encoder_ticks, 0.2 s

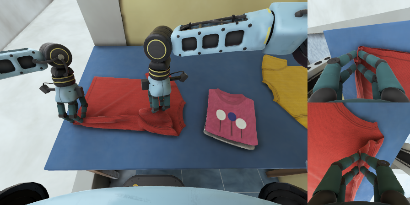R joints 112 18 -110 101 119 -77 -121, 377 -14 75, -19 0 -98, -95 -26 18, 0, tips 18 -5 131, 19 10 133, -19 10 133, -19 -6 133. L joints 111 61 -122 109 -67 94 37, 351 284 39, -45 0 -89, 89 -8 -45, 0, tips 19 5 131, 19 -10 132, -19 -11 131, -19 4 131. Torso joints 590. Base. Head 0 56. Camera 125 1 478, 56 0 -83, 0 -100 0
3318,2255,795,3202,3403,1177,674,0,18,-5,131,19,10,133,-19,10,133,-19,-6,133,3311,2747,655,3286,1289,3114,2474,0,19,5,131,19,-10,132,-19,-11,131,-19,4,131,590,0,0,2048,2048,2686

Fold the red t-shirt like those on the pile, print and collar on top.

3290,2243,775,3165,3403,1188,630,0,19,25,110,19,-34,97,-19,-35,97,-19,38,95,3285,2709,655,3232,1317,3128,2453,0,19,-24,111,19,33,98,-19,29,101,-19,-34,99,591,0,0,2048,2048,2686
